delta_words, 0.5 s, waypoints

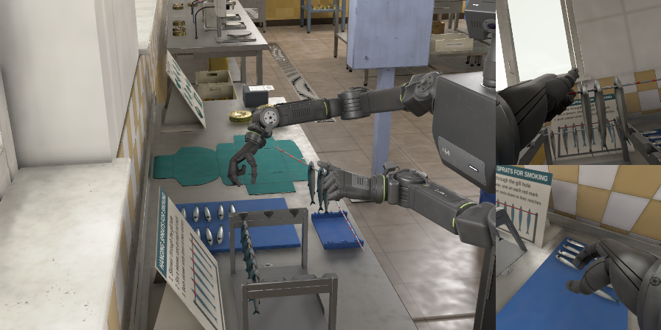R -20 743 1646, 18 84 -52, -98 9 -18, 29, tips 12 18 105, 20 60 105, 6 60 105, -9 33 55, -18 33 50. L 152 603 1282, -74 53 41, 66 67 33, 0, tips 45 -84 65, 19 -39 47, 4 -37 45, -10 -35 39, -24 -37 42. Base. Camera 890, -1 39 92, 100 2 0

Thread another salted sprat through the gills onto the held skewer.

R left 38 down 73 away 65 tipaway 31 cw 7 tipleft 8 open 1t500500500i500499500r500500500l500500500 L right 0 tipaway 0t500500500i500498499m500499500r500499499l500500500 B500500500
